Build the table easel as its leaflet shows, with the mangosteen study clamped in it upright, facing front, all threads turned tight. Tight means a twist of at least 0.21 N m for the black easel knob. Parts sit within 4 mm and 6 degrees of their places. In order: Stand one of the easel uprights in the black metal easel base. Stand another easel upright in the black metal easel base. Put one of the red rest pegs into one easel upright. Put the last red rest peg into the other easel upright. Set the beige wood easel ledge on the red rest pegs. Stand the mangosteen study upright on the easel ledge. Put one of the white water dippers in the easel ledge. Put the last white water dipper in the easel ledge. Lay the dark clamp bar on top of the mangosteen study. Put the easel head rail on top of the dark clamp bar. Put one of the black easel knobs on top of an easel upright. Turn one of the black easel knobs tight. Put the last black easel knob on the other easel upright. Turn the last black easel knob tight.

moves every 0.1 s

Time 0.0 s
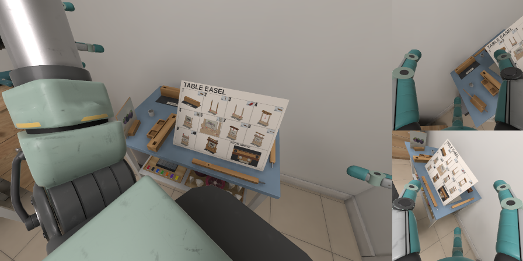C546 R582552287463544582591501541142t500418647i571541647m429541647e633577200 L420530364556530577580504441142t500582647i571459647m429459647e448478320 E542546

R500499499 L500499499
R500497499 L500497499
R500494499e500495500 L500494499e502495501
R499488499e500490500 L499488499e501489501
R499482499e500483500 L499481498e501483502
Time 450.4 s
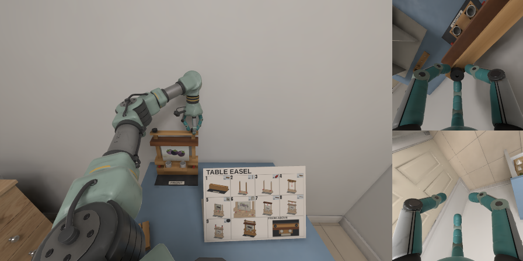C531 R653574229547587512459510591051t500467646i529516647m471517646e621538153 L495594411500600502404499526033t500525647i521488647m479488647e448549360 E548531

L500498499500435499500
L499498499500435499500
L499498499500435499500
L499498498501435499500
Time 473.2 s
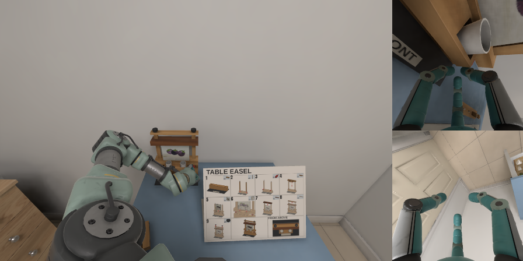C531 R653574229547587512459510591051t500467646i529516647m471517646e621538153 L495656394525559577501420560014t500515647i513493647m487493646e426576351 E548531

hold
hold
hold
hold
L499499500
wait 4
L500498502
L501498504
L501498506
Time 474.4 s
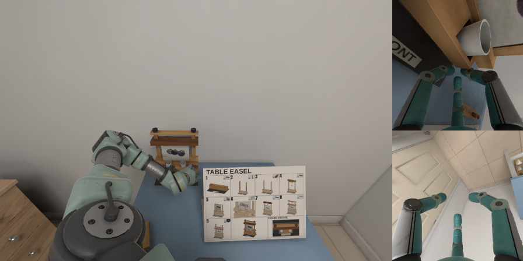C531 R653574229547587512459510591051t500467646i529516647m471517646e621538153 L495656395525559577501420560014t500515647i513493647m487493646e426576351 E548531

L501498506
L501498506
L501498505
L500498504
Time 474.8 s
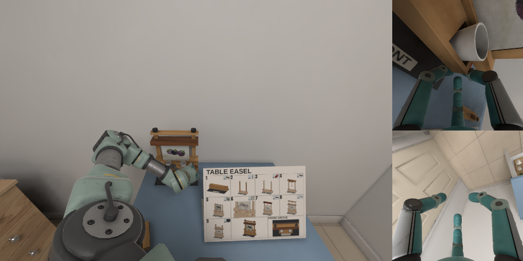C531 R653574229547587512459510591051t500467646i529516647m471517646e621538153 L495656397525559577501420560014t500515647i513493647m487493646e427575351 E548531

hold
L499499503
L499499503
L499499503
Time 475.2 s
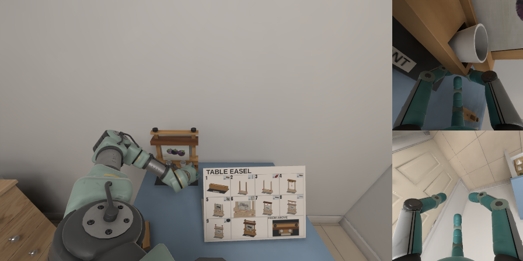C531 R653574229547587512459510591051t500467646i529516647m471517646e621538154 L495656398525559577501420560012t500513646i513493647m487493646e427575351 E548531

L500499503t500503501
Lt500504502
Lt500505502
L499499500t500506503
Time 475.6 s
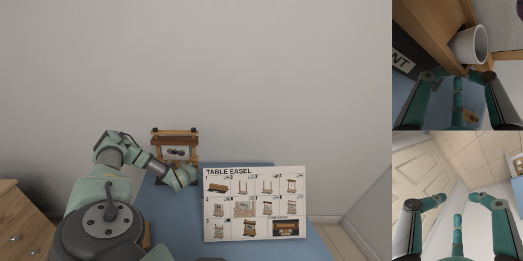C531 R653574229547587512459510591051t500467646i529516647m471517646e621538154 L495656399525559577501420560012t500512645i513493647m487493646e427575352 E548531

Lt500507503
hold
Lt500507503
Lt500508503
hold
Lt500508503
Lt500508503
L500498502
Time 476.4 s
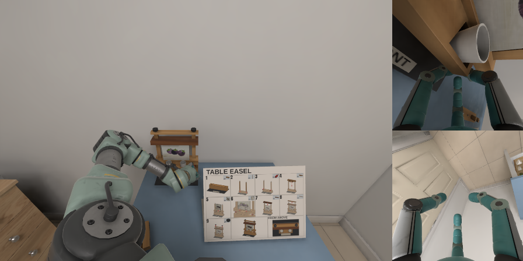C531 R653574229547587512459510591051t500467646i529516647m471517646e621538154 L495656398525559577501420561013t500514646i513493647m487493646e427575351 E548531

L500498503t500509503
L500498504
Lt500508503
L500498504
hold
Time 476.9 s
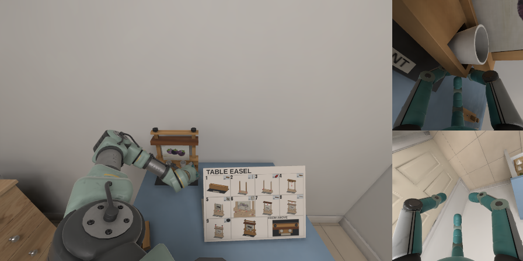C531 R653574229547587512459510591051t500467646i529516647m471517646e621538154 L495656399525559577501420560014t500515646i513493647m487493646e427575352 E548531

L500498505t500507503
L500498505
L500498505
L500498505
L499499500
Lt500509504
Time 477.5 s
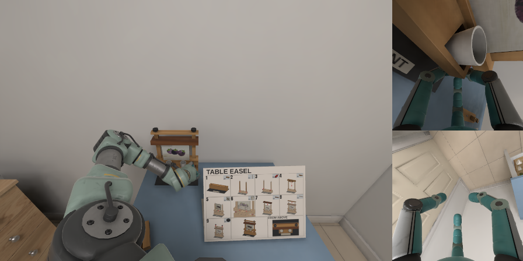C531 R653574229547587512459510591051t500467646i529516647m471517646e622538154 L495656399525559577501420560013t500514646i513493647m487493646e427575352 E548531

hold
hold
Lt500508503
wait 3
L500499503
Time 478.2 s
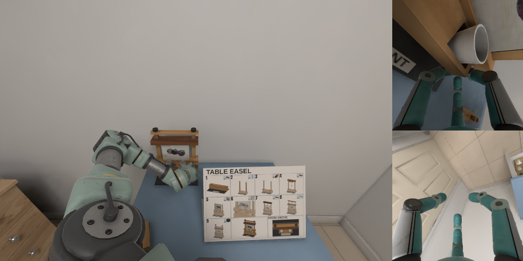C531 R653574229547587512459510591051t500467646i529516647m471517646e621538154 L495656399525559577501420561014t500516647i513493647m487493646e427575351 E548531

L500499504
hold
L499499505t500507502
hold
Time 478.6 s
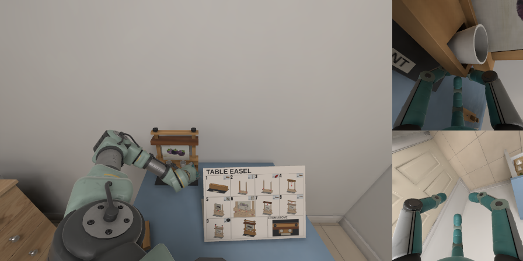C531 R653574229547587512459510591051t500467646i529516647m471517646e621538154 L495656399525559577501420560014t500515647i513493647m487493646e427576352 E548531

L499499505
hold
L499499504
Lt500509504
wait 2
L499499505
hold
L499499506
hold
Lt500510504
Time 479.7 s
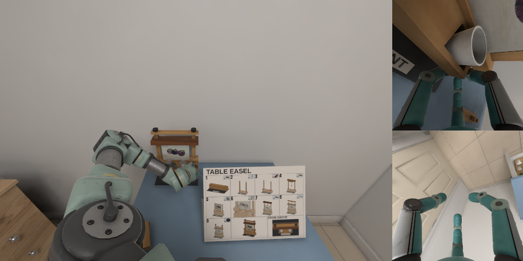C531 R653574229547587512459510591051t500467646i529516647m471517646e621538154 L495656400526559577501420560013t500513646i513493647m487493646e427575352 E548531

L499500506
Lt500511504
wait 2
L499500504
L499500502t500512505
L499499497
L499497492t500512505
L499493483
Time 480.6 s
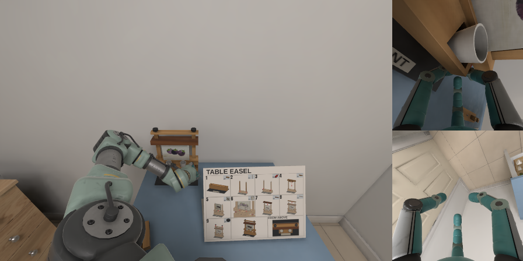C531 R653574229547588512459510591051t500467646i529516647m471517646e621538154 L495656398525559577501420560015t500517648i513493647m487493646e427576351 E548531

L499487475t500512502i503498500m497498500
L498478471t500517499i510494500m489494500
L497468472t500514497i517490500m483490500
L496458478t500507497m485491500
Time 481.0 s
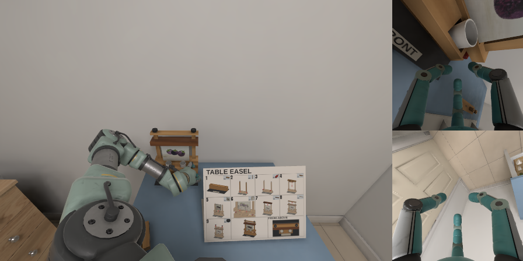C531 R653574229547587512459510591051t500467646i529516647m471517646e621538153 L495650390525559577501420560039t500535649i521488647m479488646e423573350 E548531

L496454483500499500500t500501498i510494500
L497459489
L497469492
L498482496
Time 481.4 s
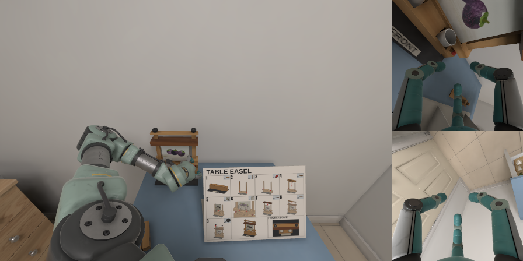C531 R653574229547587512459510591051t500467646i529516647m471517646e621538154 L494636385524559577500420560055t500536647i530482647m470483646e418568348 E548531

L499491497
hold
hold
hold
L499493500499500500500
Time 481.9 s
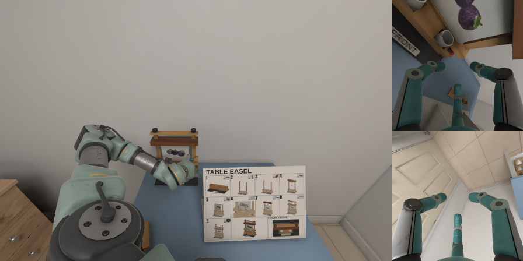C531 R653574229547587512459510591051t500467646i529516647m471517646e621538154 L494634385525559577500420560055t500536647i531482647m470482646e417567347 E548531

L498486501
L496474502497498501500
L493465503496497502500
L489456506495496504500
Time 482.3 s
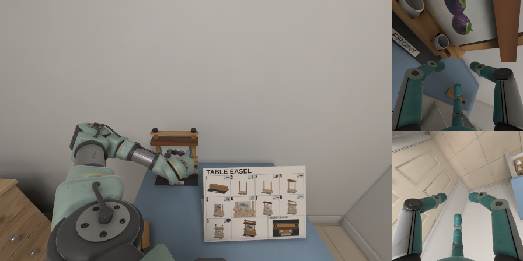C531 R653574229547587512459510591051t500467646i529516647m471517646e621538154 L493627385523561576500422563055t500536647i531482647m470482646e415564345 E548531

L485452508494496504500
L481453512492495505500
L477457514491495506500
L473464517489494506500
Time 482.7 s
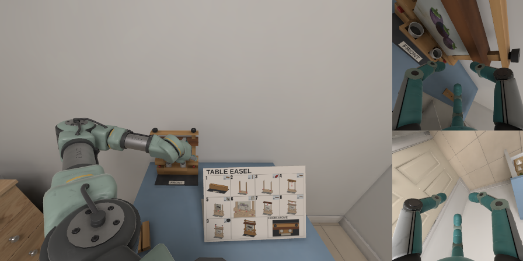C531 R653574229547587512459510591051t500467646i529516647m471517646e621538154 L487612389515568571501428569055t500536647i531482647m470482646e409559342 E548531

L471471517489494507500
L473480516489493506500
L478487513490494506500
L485493509492495505500
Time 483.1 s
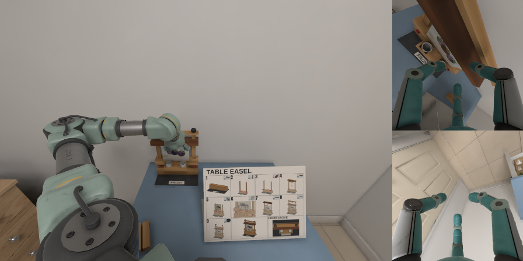C531 R653574229547587512459510591051t500467646i529516647m471517646e622538154 L477605395505578563500437578055t500536647i531482647m470482646e407557339 E548531

L491496505495497504500
L495498502
L497498500499499501500
hold
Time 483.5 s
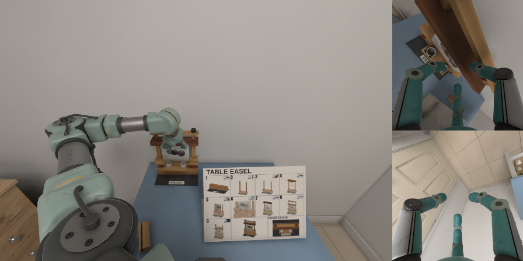C531 R653574229547588511459510591051t500467646i529516647m471517646e621538154 L475604396500581559500441581055t500536647i531482647m470482646e407557340 E548531

hold
hold
L500499502
L500499505
L499498506
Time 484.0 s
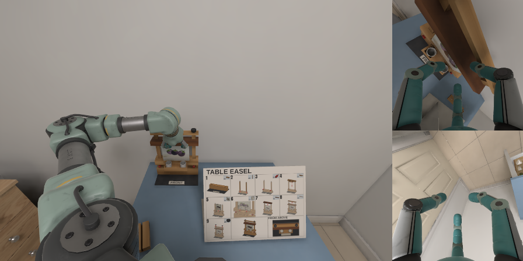C531 R653574229547587512459510591051t500467646i529516647m471517646e622538154 L475604397500581559500441581055t500536647i531482647m470482646e408557340 E548531

L499498506
L499498505
L500499504
L500499504
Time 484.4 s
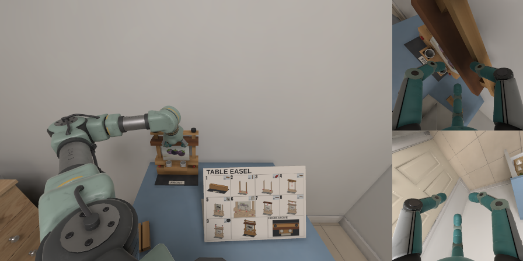C531 R653574229547587512459510591051t500467646i529516647m471517646e622538154 L475604399500581559500441581055t500536647i531482647m470482646e408557341 E548531

L500499505
L499498505
L499498504
L499499503
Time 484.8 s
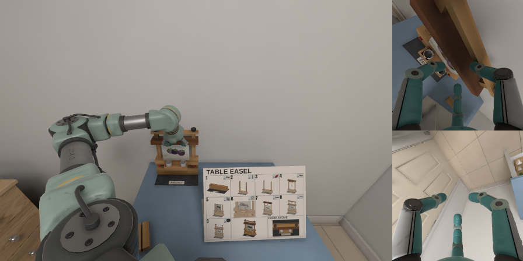C531 R653574229547587512459510591051t500467646i529516647m471517646e621538154 L475604401500581559500441581055t500535647i531482647m470482646e409557341 E548531

L500499502
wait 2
Lt500503501
hold
Lt500504501
L499499499t500505501
L499499498
L499499497t500505501
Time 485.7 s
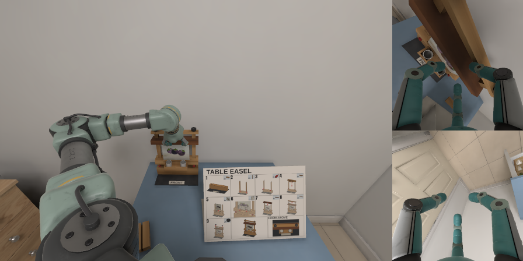C531 R653574229547587512459510591051t500467646i529516647m471517646e622538154 L475604401500581559500441581054t500534646i531482647m470482646e409557342 E548531

L499499496t500505501
L499499496
L499499495
L500499495
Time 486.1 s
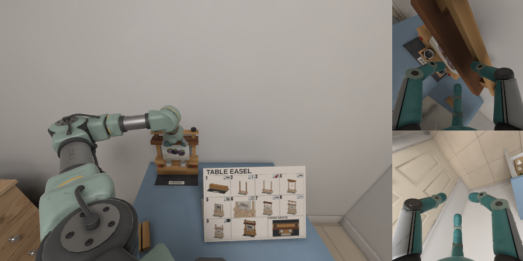C531 R653574229547587512459510591051t500467646i529516647m471517646e622538154 L475604400500581559500441581056t500537647i531482647m470482646e408557341 E548531

L500498495
L500498495
L499498493t500500499
L499499491t500499500
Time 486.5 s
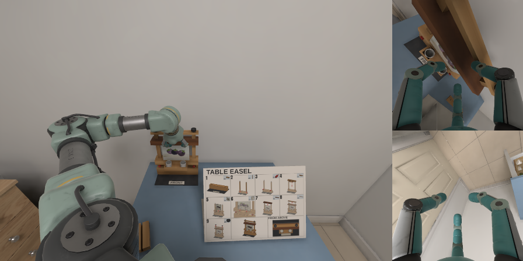C531 R653574229547587512459510591051t500467646i529516647m471517646e622538154 L475604398500581559500441581057t500538647i531482647m470482646e408557341 E548531

L499499489t500498500
L499499487t500498500
L499498490t500498500
hold
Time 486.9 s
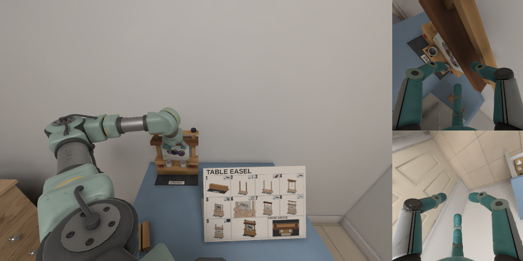C531 R653574229547587512459510591051t500467646i529516647m471517646e622538154 L475604395500581559500441581056t500536647i531482647m470482646e407557340 E548531

hold
L500499499
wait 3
L500497496
L499495492t500504500i503498500m496498500
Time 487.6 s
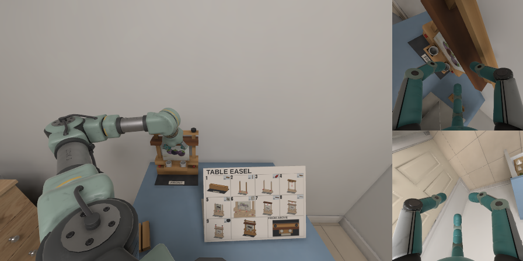C531 R653574229547587512459510591051t500467646i529516647m471517646e622538154 L475604394500581559500441581055t500536647i531482647m469482646e407557340 E548531

L495490486500498500500t500512500i511494500m489494500
L488485481500496500500t500512500
L477479479500491500500e488498490
L466475479500487500500e483499486
